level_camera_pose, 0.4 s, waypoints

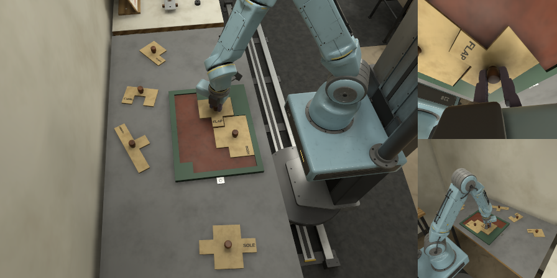R 32 883 670, 0 100 0, -87 0 50, 19. Base. Camera 921, 0 85 52, 100 0 0
R508721418500600500413500550019 B500500500

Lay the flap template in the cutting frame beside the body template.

R509722418499600500413499550010
